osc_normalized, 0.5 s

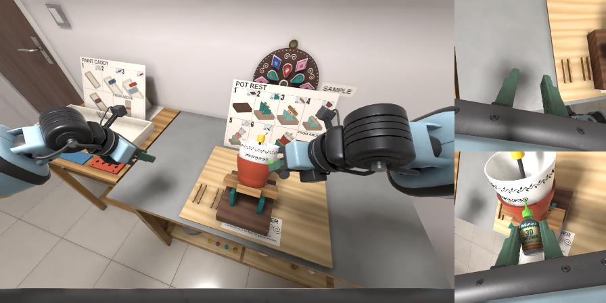R 433 -129 1012, 41 34 -85, 16 -94 -30, 29. L 526 249 955, 43 -32 -85, -59 -81 1, 34. Base. Head 0 47. Camera 179 0 1345, 68 0 -73, 0 -100 0

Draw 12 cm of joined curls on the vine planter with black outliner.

[-0.018, -0.053, -0.024, -0.017, -0.067, 0.155, 0.49, 0.000, 0.000, 0.000, 0.000, 0.000, 0.000, 0.39, 0.000, 0.000, 0.000, 0.000, 0.000]
